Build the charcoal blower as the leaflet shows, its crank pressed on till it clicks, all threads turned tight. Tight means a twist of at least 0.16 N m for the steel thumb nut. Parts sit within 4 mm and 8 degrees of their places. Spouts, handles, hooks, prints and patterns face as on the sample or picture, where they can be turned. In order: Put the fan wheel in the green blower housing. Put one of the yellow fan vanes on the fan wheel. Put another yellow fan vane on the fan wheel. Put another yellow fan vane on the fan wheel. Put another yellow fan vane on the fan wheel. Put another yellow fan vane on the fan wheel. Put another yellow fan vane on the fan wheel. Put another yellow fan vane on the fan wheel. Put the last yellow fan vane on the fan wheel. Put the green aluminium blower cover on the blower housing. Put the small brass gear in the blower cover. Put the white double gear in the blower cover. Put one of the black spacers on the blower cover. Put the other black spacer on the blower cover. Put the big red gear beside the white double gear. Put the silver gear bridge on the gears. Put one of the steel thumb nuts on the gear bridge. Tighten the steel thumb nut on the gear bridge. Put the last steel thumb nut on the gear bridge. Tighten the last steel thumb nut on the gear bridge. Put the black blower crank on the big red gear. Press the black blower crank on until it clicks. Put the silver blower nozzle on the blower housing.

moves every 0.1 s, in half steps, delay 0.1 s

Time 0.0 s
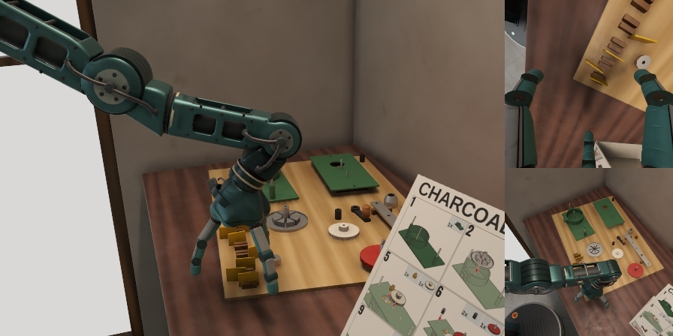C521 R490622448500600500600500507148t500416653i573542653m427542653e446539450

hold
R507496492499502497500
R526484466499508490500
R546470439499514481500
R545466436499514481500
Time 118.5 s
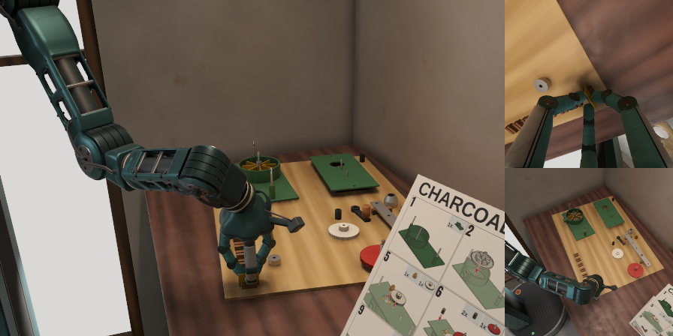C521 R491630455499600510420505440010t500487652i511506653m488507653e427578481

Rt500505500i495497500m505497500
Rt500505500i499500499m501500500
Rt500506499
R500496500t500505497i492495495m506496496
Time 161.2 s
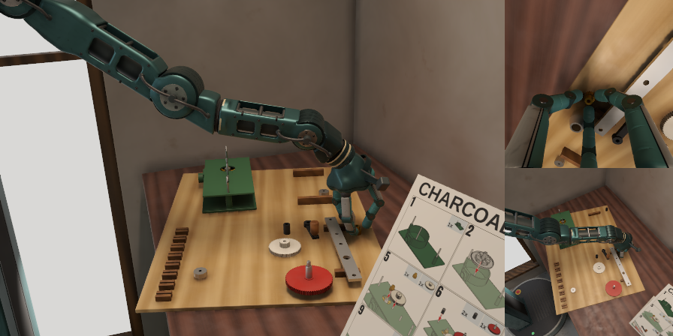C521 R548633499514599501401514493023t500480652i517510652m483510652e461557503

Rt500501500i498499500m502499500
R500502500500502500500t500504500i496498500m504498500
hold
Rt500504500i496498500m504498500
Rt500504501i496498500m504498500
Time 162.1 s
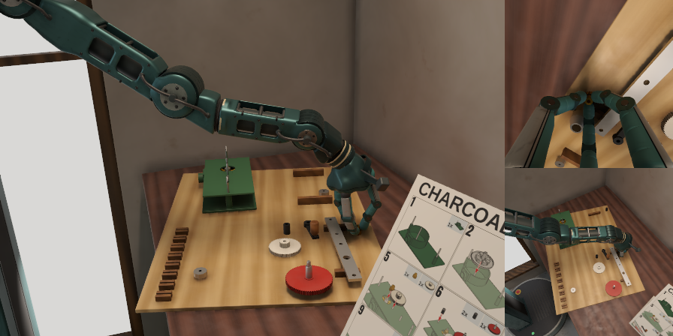C521 R548633499514599501401514494010t500486653i511507654m488507653e461557503

R497490504t500509495i488493492m512493492
R492482511500498500500t500511495i486492491m514492492
R482478519500494500500
R470472531500492500500
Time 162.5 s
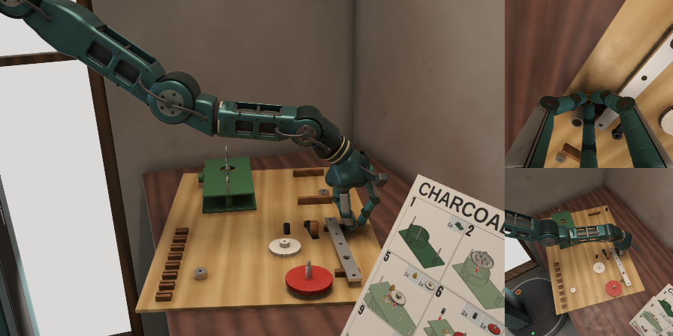C521 R547630501514599501401514493007t500488652i510506652m490506652e458560504

R457470543500488500500
R443472556500484502500
R435474567500482502500
R429476574500480502500
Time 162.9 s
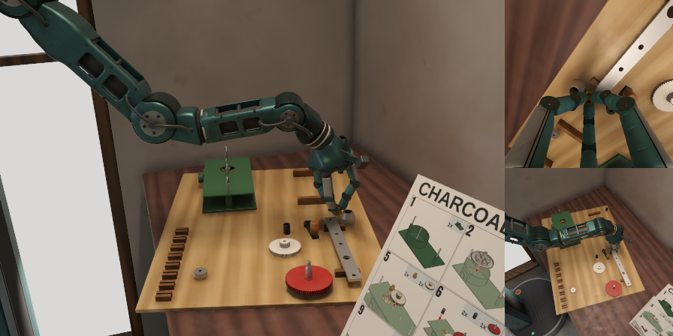C521 R535624513513599502403513482007t500488652i510506652m490506652e445573509

R425478577502478502500
R422478579502476502500
R424478581502474500500
R424478581502474500500
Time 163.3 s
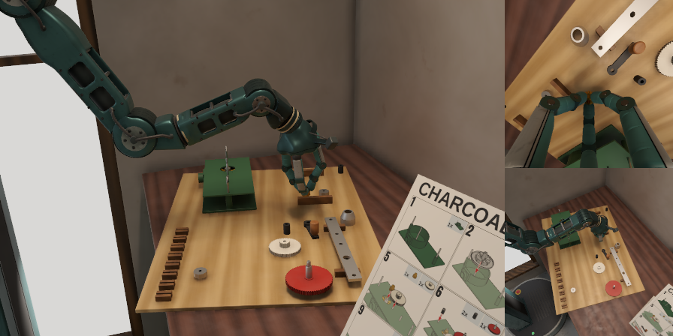C521 R521620527512599504406513468007t500488652i510506652m490506652e435579512

R424480581500472502500
R424480581500472502500
R424480581502470500500
R424480579502470500500
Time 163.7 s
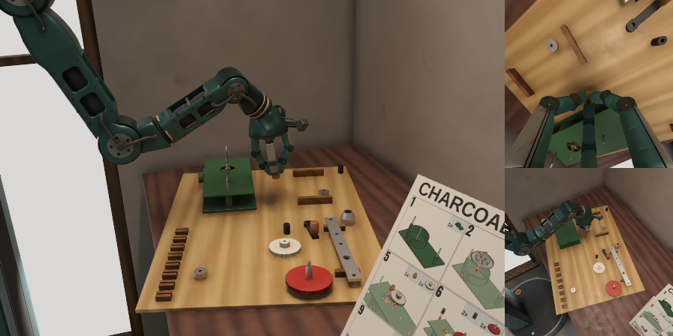C521 R503615546511599507416513447007t500488652i510506652m490506652e423585517

R422480579500468500500
R425480577500468500500
R427482576502470500500
R435488567502472500500
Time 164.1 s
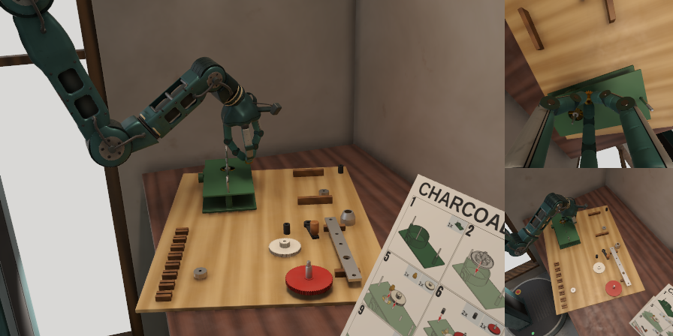C521 R489611560510599509428514432007t500488652i510506652m490506652e417586519

R445494557500476500500
R459498543500482500500
R472502531502486500500
R483504517
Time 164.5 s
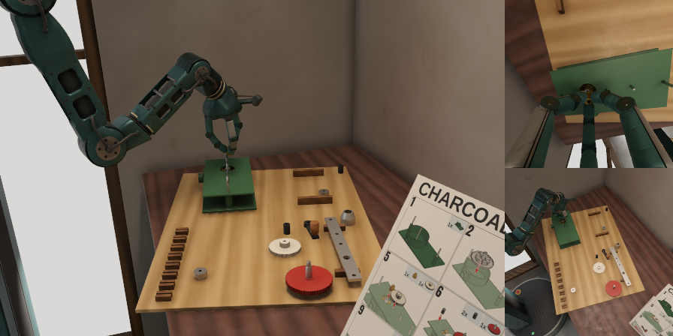C521 R478610572509599511441514421007t500488652i510506652m490506652e413587522

R492506509500496502500
hold
hold
R500500500
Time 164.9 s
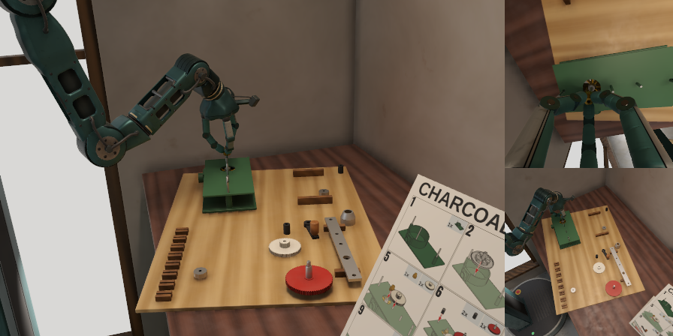C521 R477611573508599511442513420007t500488652i510506652m490506652e413587522

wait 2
R500500500498500502500
R500500500495500503500
R500502502491500506500
R500504502488500508500
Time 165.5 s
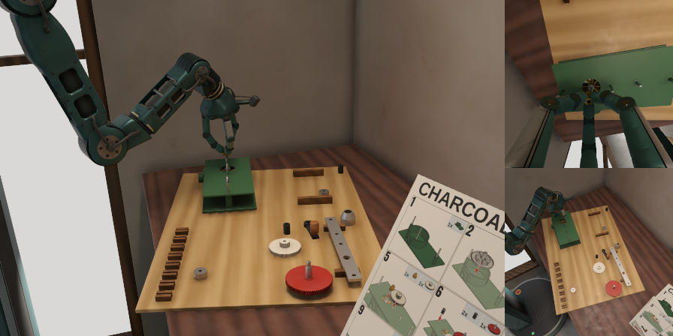C521 R476611573506600507442509419007t500488652i510506652m490506652e414587523

R502504502491500506500
R500504502495500505500
hold
hold
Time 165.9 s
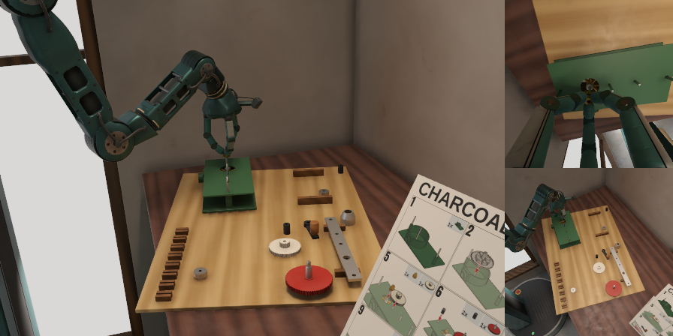C521 R476612574502600503442503419007t500488652i510506652m490506652e416586525

hold
R500502500
R502504500
R502510498
R500512498
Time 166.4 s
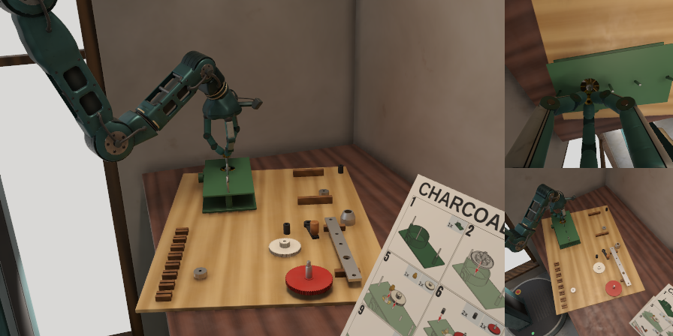C521 R477613574502600503442503419007t500488652i510506652m490506652e416586525

R498510500
R500506500
hold
hold
